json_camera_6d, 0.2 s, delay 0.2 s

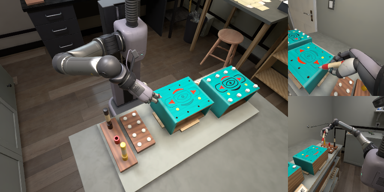R 36 -2 595, 41 20 89, 64 64 -44, 11, tips 13 25 104, 20 49 105, 6 49 105, -9 37 47. Base. Camera 708, 4 -60 -80
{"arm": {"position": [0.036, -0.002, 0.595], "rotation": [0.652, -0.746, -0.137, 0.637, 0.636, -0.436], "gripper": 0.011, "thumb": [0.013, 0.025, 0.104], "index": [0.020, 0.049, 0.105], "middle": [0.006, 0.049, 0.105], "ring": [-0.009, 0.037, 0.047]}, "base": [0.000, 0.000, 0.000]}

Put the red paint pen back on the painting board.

{"arm": {"position": [-0.014, 0.027, 0.564], "rotation": [0.754, -0.635, 0.168, 0.635, 0.640, -0.432], "gripper": 0.000, "thumb": [0.015, 0.040, 0.099], "index": [0.018, 0.040, 0.101], "middle": [0.005, 0.043, 0.103], "ring": [-0.008, 0.037, 0.047]}, "base": [0.000, 0.000, 0.000]}
